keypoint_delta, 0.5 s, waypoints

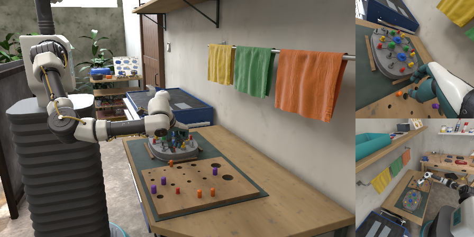R -19 433 972, 4 100 6, 52 -7 85, 22, tips 15 28 125, 24 65 125, 6 65 126, -10 40 66, -21 39 60. Base. Camera 535, -1 31 95, 100 2 0

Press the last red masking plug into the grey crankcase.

R508531301499501500504501497t500500500i500500500m500500500r500500500l500500500
